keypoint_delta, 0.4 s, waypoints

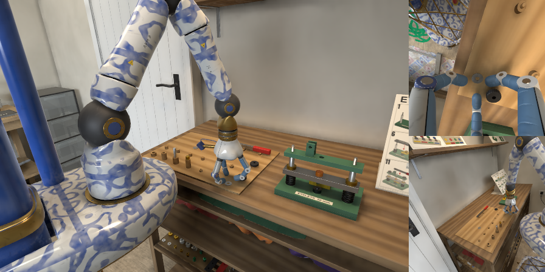R 56 438 688, 0 100 0, 73 0 68, 34, tips 0 -27 133, 21 12 132, -21 12 132. Base. Camera 464, -2 38 93, 100 6 0

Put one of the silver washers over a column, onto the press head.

R498522502504500504497500498t500501500i500500500m500500500 B500500500
